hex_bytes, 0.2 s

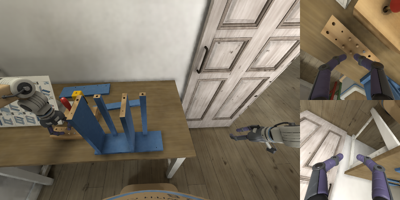R 447 588 293, -18 86 48, -87 9 -49, 34, tips 0 -26 146, 0 25 146. L -451 592 308, 0 100 0, 71 0 70, 17, tips 0 17 146, 0 -16 147. Base. Camera 674, 0 75 66, 100 0 0

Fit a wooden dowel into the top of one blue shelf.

800800800800800800BAE8008008008008008008077FA7F97FB7F0802DC8800800800800800800800800800
